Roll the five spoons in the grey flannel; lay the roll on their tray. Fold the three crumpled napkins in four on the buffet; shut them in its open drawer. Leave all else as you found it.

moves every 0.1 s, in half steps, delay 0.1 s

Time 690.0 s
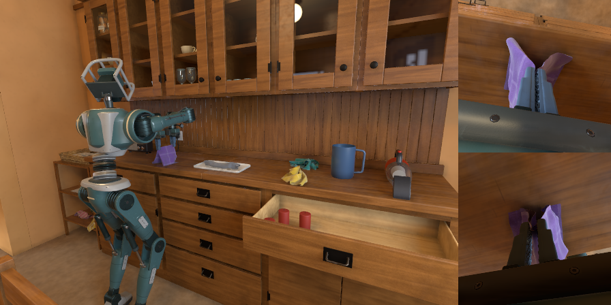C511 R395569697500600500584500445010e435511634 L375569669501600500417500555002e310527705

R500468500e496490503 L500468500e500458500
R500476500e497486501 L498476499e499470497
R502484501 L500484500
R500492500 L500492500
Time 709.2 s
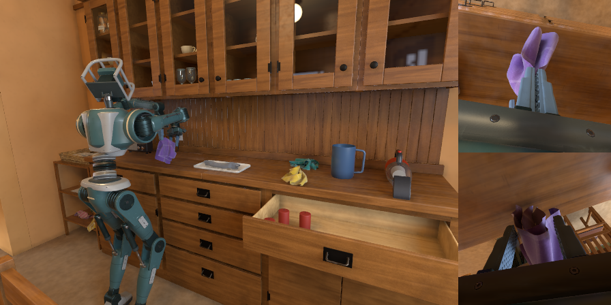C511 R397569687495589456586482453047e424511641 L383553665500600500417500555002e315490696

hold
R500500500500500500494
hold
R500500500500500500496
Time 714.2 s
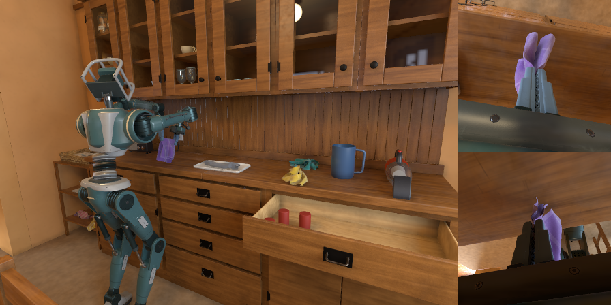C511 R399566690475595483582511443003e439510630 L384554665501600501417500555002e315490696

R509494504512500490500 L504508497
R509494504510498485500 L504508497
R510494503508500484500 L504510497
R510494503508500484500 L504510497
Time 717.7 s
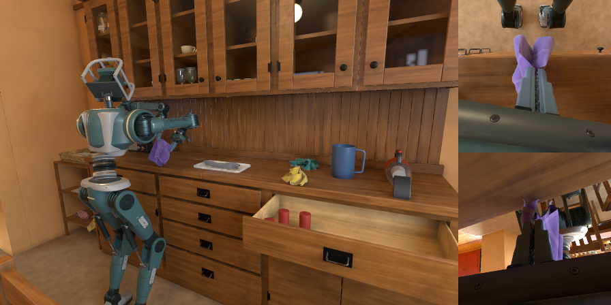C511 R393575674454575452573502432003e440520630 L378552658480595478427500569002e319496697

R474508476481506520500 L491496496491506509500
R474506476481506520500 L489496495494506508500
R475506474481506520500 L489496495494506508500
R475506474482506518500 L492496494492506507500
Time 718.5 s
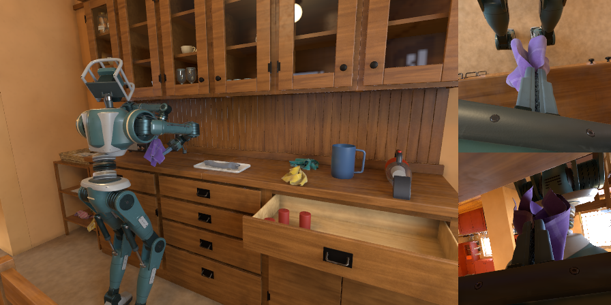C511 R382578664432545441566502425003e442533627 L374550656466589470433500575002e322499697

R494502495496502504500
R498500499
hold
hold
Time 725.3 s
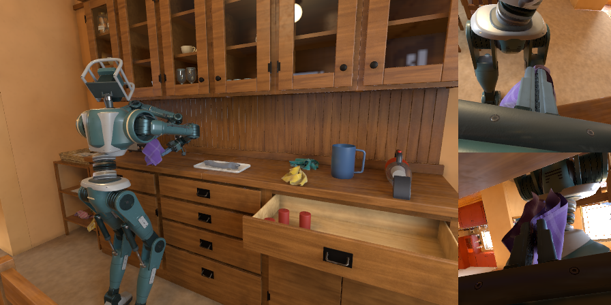C511 R381578662431541441566502424008e442535626 L373548655435551444435499576002e337498686

hold
hold
hold
hold
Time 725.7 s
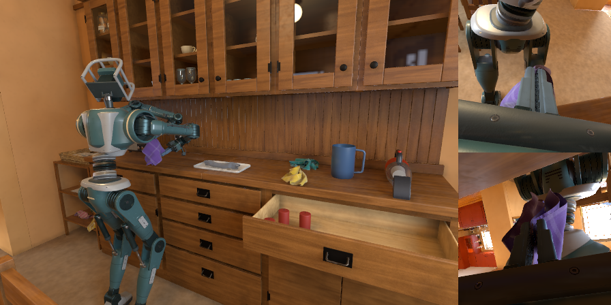C511 R381578662431541441566502424008e442535626 L373548655435551444435499576002e337498686

hold
hold
hold
hold
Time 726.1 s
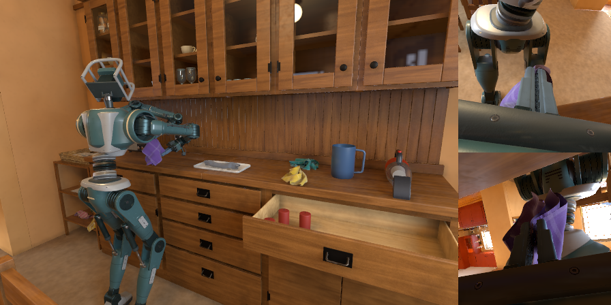C511 R381578662431541441566502424008e442535626 L373548655435551444435499576002e337498686

hold
hold
hold
hold
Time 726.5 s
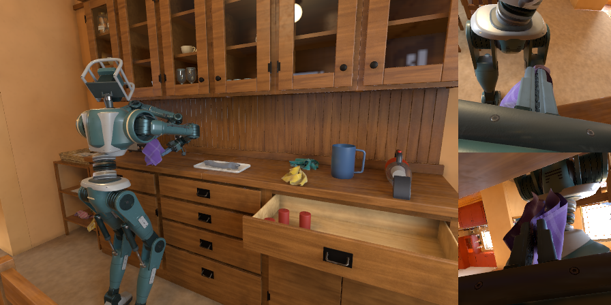C511 R381578662431541441566502424008e442535626 L373548655435551444435499576002e337498686

hold
hold
R500500500500500500497
hold
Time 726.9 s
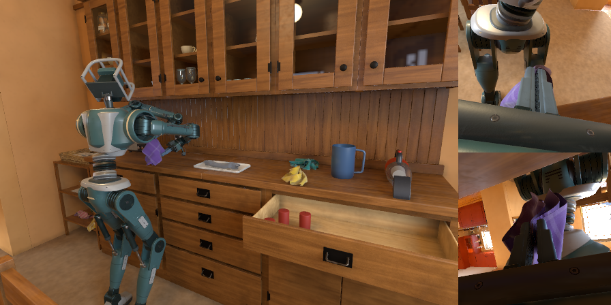C511 R381578662431541441566502424008e442535626 L373548655435551444435499576002e337498686

R500500500500500500497
hold
hold
R500500500500500500504
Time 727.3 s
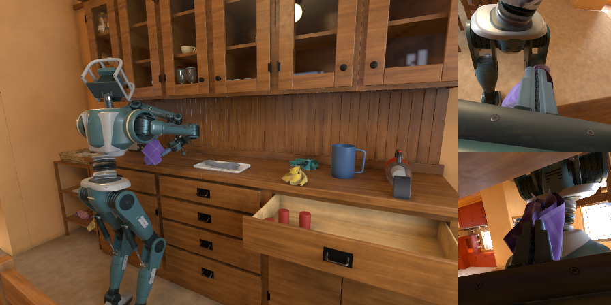C511 R381578662431541441565502424003e442535626 L373548655435551444435499576002e337498686

hold
hold
hold
hold
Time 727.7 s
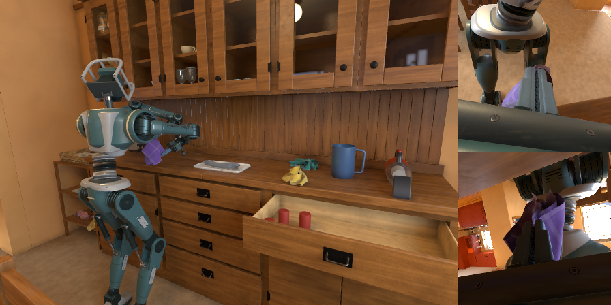C511 R381578662431541441565502424003e442535626 L373548655435551444435499576002e337498686

hold
R504500504502498496500 L502502501504498497500
R509498509506498492500 L504504502505498494500e492500507
R513496513511496488500 L505504503509496491500e487504513
R519496516513494487500 L508506502511494488500e483504516
R522496518514494485500 L508506502512494486500e481500515
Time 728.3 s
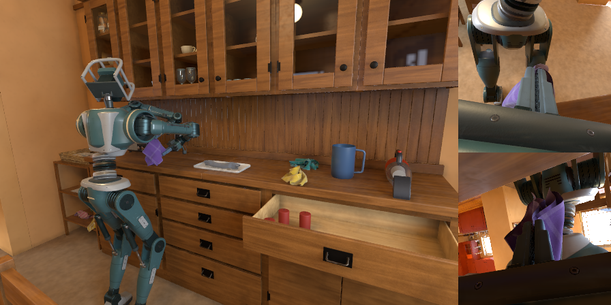C511 R383578664434547442567502426003e442533627 L374548656438556445433498574002e335498687

R522494518515496483500 L510506503514496485500e484494510
R521494520515496483500 L510506503514496485500e484486505
R521496520514494485500 L510506503513494487500e486480502
R521496520514494485500 L507506504513494487500
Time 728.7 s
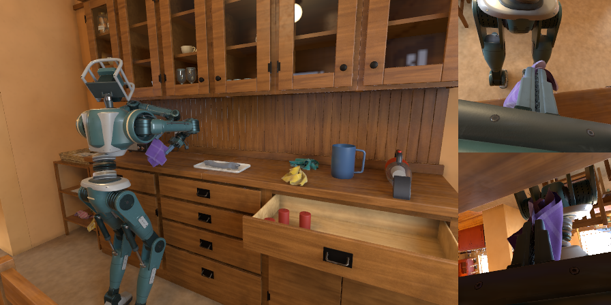C511 R388577668443561445570502428003e442527628 L376550656447567449430499572002e332497690

R521494520516496486500 L507506504514496485500
R521492520517496484500 L512506504514496485500
R520492519517494484500 L512506504513494487500
R518490518516494486500 L511506505513494487500
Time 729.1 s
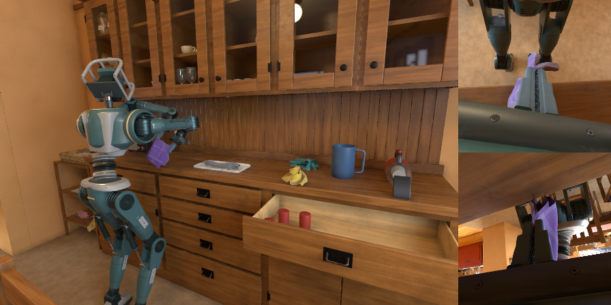C511 R392576673452573451573502431003e441522629 L378551657456578455427499569002e329492690

R517488520516496486500 L511508505513496487500e487490503
R519488521516496486500 L512508504515496488500e487500507
R520490519516494486500 L512508504515496488500
R520490519516494486500 L511508505515494488500
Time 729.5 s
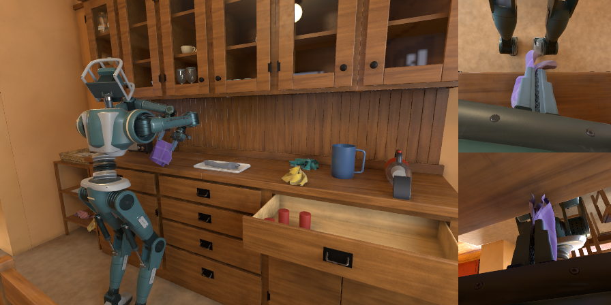C511 R396573677462583459575502434003e441517629 L380553658466586462425499566002e326491691

R519488521516496486500 L511506505516494486500
R517488520516496486500 L511506505516496486500
R518488518516494486500 L511506505513496487500
R516488517516494486500 L513508506514494489500
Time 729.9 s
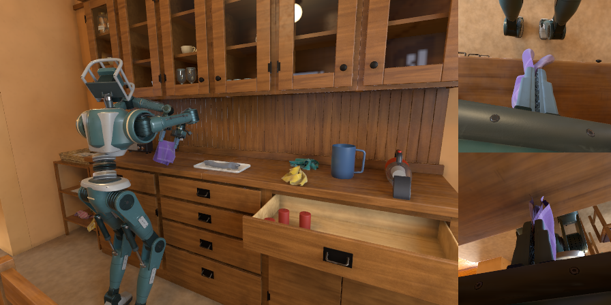C511 R400571681473591468578501437003e441512628 L383554659476593472422499563002e324487691

R514486516518496487500 L513510505515494488500
R512486515518496487500 L513510505515496488500
R513484513518496487500 L513508506517496488500
R512486515518494487500e503476490 L514508507517496488500
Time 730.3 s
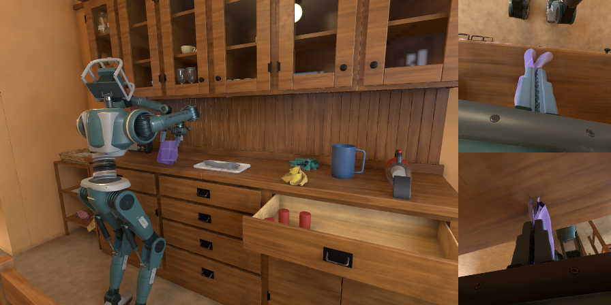C511 R404568685484597480580501440003e442508627 L385556660486597481420500560002e323484689

R514484516518494487500e504476488 L515508505515494488500
R514484516517496488500e503478490 L513510505514494489500
R513486513517496488500 L513508506514496489500
R511488510514496489500 L511506505513498491500
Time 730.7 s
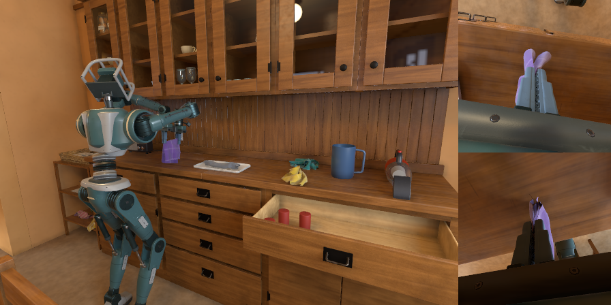C511 R407564688494600492582500443003e442503625 L388558661495600493418500557002e323481687

R507490508510496494500 L507504504510498494500
R504496506504498497500 L502502501504498496500
hold
L500500500
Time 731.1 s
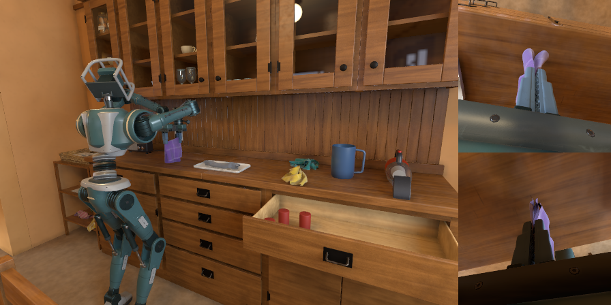C511 R409563690500600500584500445003e443501623 L390559662501600500417500555002e323479685

hold
hold
hold
hold
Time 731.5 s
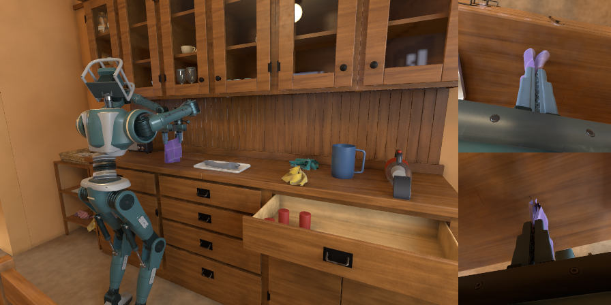C511 R409563690500600500584500445003e443501623 L390559662501600500417501555002e323478685

hold
R506500496499500497500 L506500496498500499500e503496495
R513500493498500495500 L513500493497500496500
R522500487496500491500 L520500488495500493500
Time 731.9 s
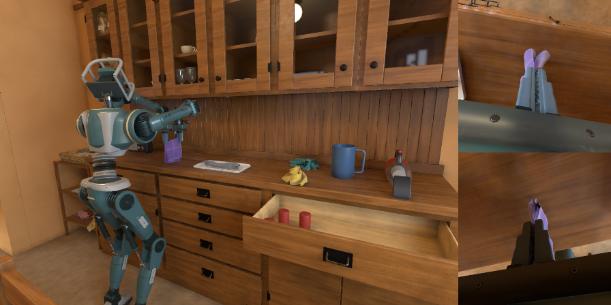C511 R409563690500600499584499445003e443501623 L391559662501600499417501555002e323478685

R531502482493500487500 L529500483493500487500
R537502480489500486500 L534500481489500486500
R539502477489500486500 L535500480489500486500
R539502477490500484500 L535500480489500486500
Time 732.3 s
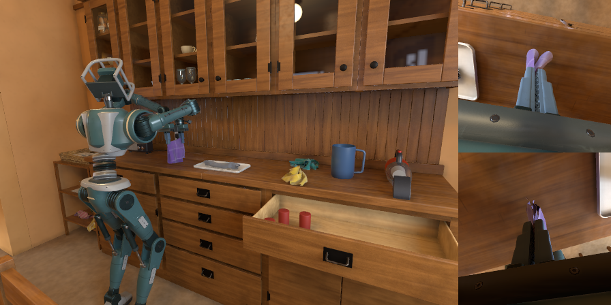C511 R415563686509599494583490446003e443499622 L396559659509599494417510555002e324480686

R538502479490500484500 L535500480489500486500
R528502485491500487500 L525500486491500487500
R515504492493500487500 L513502493493500487500
R500506500491500487500 L500506500492500485500e478506518
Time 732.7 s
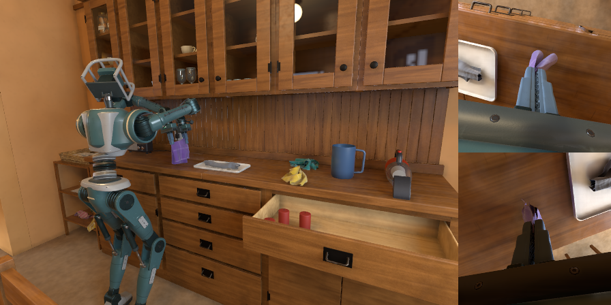C511 R423563682519597487581477447003e443498621 L403559655519597487419523553002e326483687

R490510506488500483500 L489510508488500483500
R487512509488500480500 L483512512487500482500
R486512511488500480500 L482514513487500482500
R482514513491500487500 L480514512491500487500
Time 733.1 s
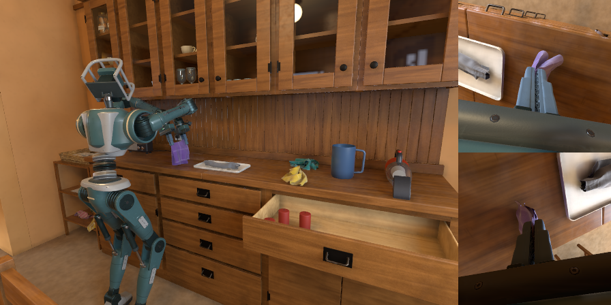C511 R421565682531593480578463449003e438498628 L402561656530593480422536551002e319486693

R478514516496500494500 L477514515495500493500
R474514516 L473514518e471504512
R470516519 L470516520e473500509
R469516522 L470516520
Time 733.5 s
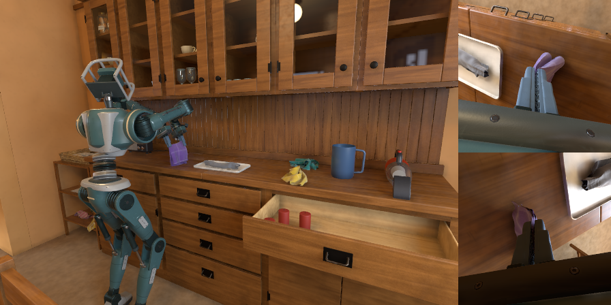C511 R417568685537590476575456451003e431500634 L397564659537590475425544549002e311489698

R469516522 L470516520
R470516520 L470516520
R470516520500500500500 L470516520
R470520520501500503500 L470518520501500503500
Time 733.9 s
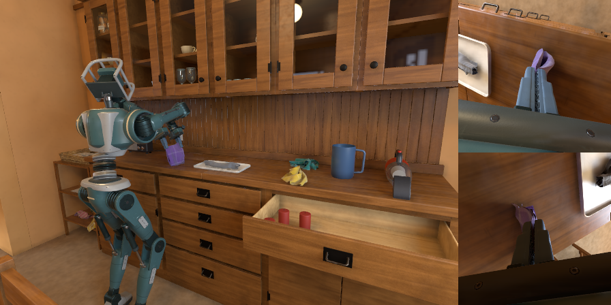C511 R410572690536590476575456451003e425504639 L390568663536590475425544549002e304490700

R472522520503500504500 L472522520503500504500
R472522520503500504500 L473522518504502504500
R472524520503500504500 L472522520504500504500
R472524520504500504500 L470522519502500505500
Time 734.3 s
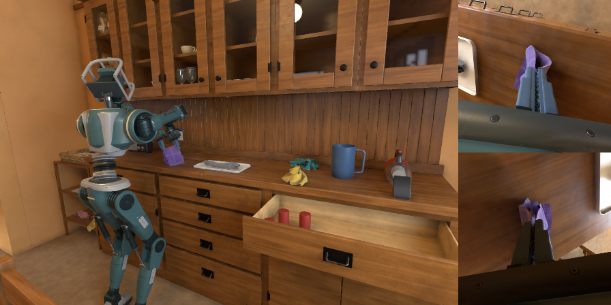C511 R404576694535591477576458450003e419508643 L384572668534591477424541550002e299492702

R472524520504500504500 L472524520502500505500e485502504
R472522520504500506500 L473524518504500506500
R470524519504500506500 L473522518505500507500
R472526520505500507500 L473524518505500507500
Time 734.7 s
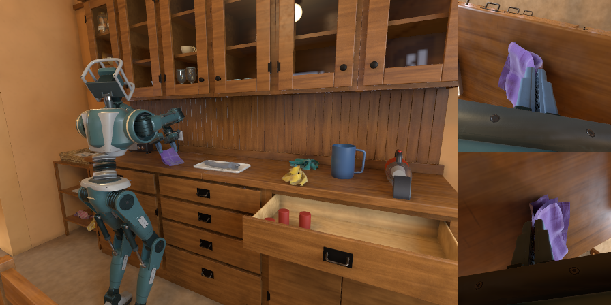C511 R398581699531593479577463449003e414512646 L378577672531593479423537551002e296493703

R472526520507498508500 L472526520505500507500
R473526518506498510500 L473526518506500510500
R472524520506500510500 L473526518506500510500
R472524520506500510500 L473524518506500510500
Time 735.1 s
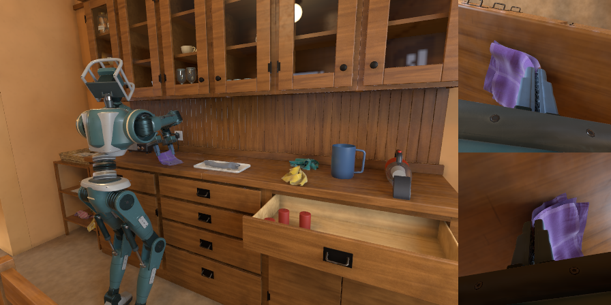C511 R392587703525595483580469448003e411516647 L372583676525595483420530552002e295493703

R470524520508500511500 L470524519506500510500
R469524522508500511500 L470522519508500511500
R471520521508500511500 L470520519510500512500e493512505
R474514516508500511500 L472520520508500511500e486528511
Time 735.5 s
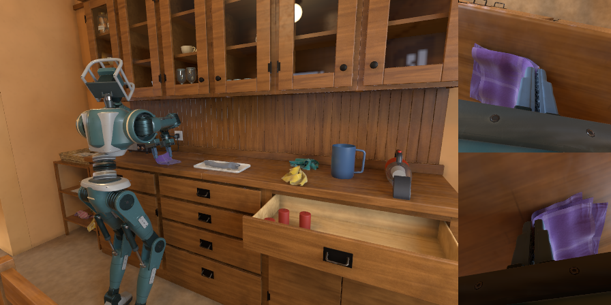C511 R385592707518598488582478447003e408520649 L366588680518598488419522554002e295494703

R480506512505500507500 L475520519503500508500e480532512
R487502509504500504500 L482516513502500505500e485520508
R490502506 L489510508
hold
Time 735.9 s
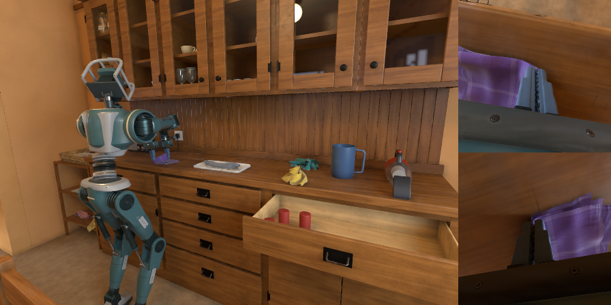C511 R381594710512599492583485446003e406522649 L360592684512599492417515555002e291499705

hold
R500502500 L498500499
hold
L500500500
hold
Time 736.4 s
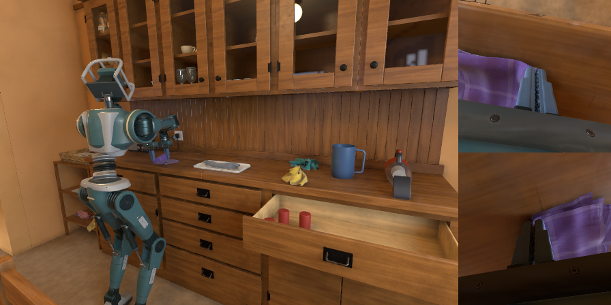C511 R380594710512599493583486446003e406522649 L360592684512599492417514555002e291499705

R500500500500500500540
R500500500500500500540
R499500502500500500534
hold
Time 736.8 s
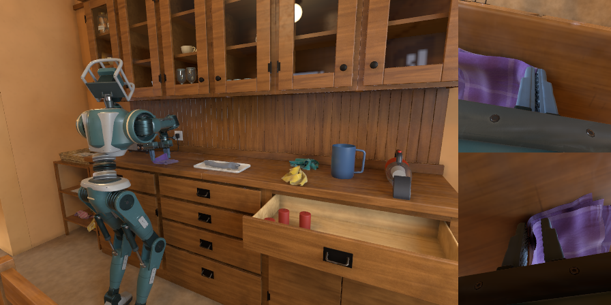C511 R380594711512599493583486446023e406522649 L360592684511599492417514555002e291499705

hold
hold
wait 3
R498498499
hold
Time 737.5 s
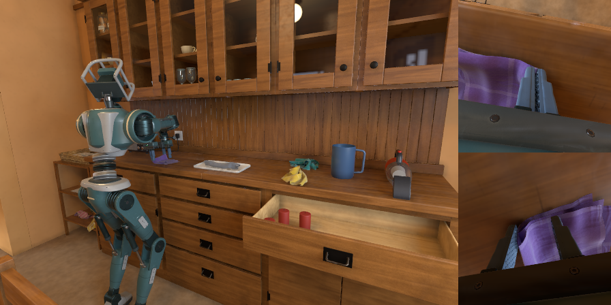C511 R380594711512599493583486446043e405522649 L360592684512599492417514555002e291499705

R499498502
R499496502499500502506
R499492502501500503500
R502482501504500504500
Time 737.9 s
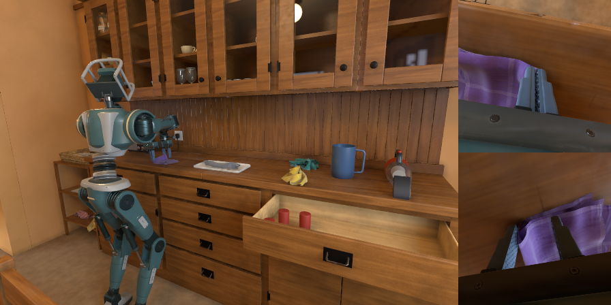C511 R380594711512599492583486446045e405522649 L360592684512599492417514555002e291499705

R501472503505500507500
R501464503506500510500
R499458502507500513500
R504460502507500513506
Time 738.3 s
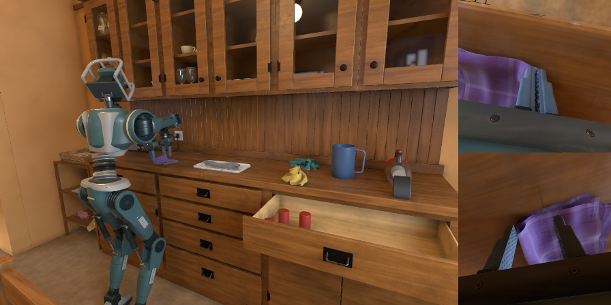C511 R380588711507600496584492446049e410519648 L360592684512599492417514555002e291499705

R504470500504498509500
R513484496502494505500
R524494488501490503500
R538500479500486500500
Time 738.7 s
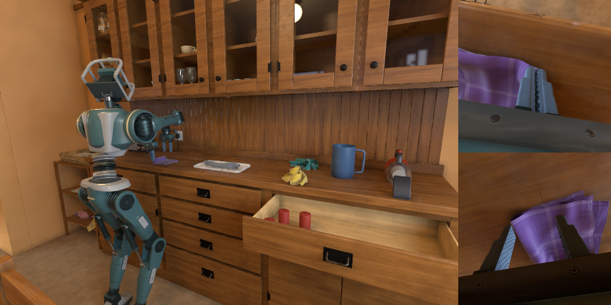C511 R381582711500600500585500447055e416515645 L360592684512599492417514555002e291499705

R546502471500482500500e544488480
R548504471500480500500
R547502472500480500500
R539502475500480500500
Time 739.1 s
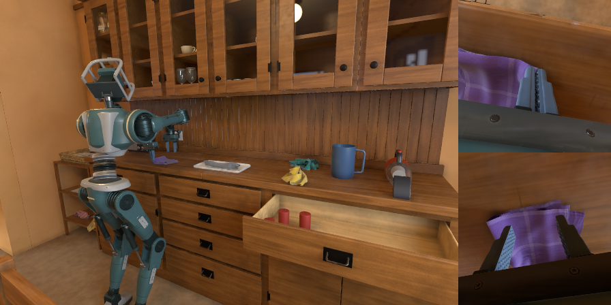C511 R390582706499600500591501458055e426513640 L360592684512599492417514555002e291499705

R529502479500476500500
R518504482498472499500
R511506483498468499500
R506506483500464500500
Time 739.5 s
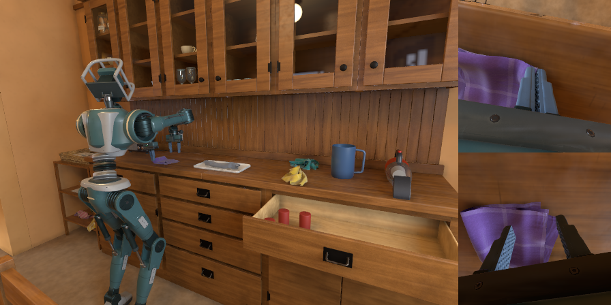C511 R397582701500600500597500475055e432513636 L360592684512599492417514555002e291499705

R506504483500464500500
R506504483500464500500
R506506483500464500500
R505506485500464500500
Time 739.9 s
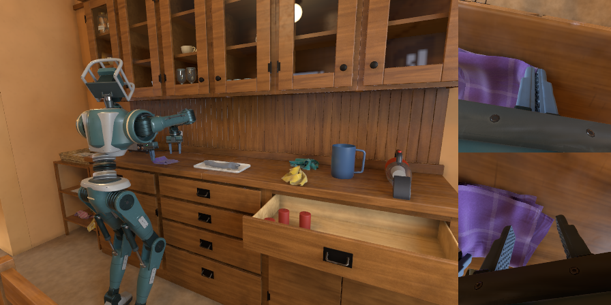C511 R398583697500600500600500502055e436514634 L360592684512599492417514555002e291499705

R507504486500464500500
R507504486500466500500
R506504483500466500500
R506506483500464500500
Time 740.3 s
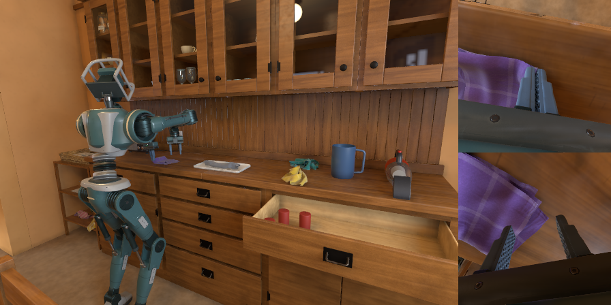C511 R400585694500600500596500529055e438514631 L360592684512599492417514555002e291499705

R506506483500464500500
R506508483500464500500
R502512483500464500500
R499516484500466500500
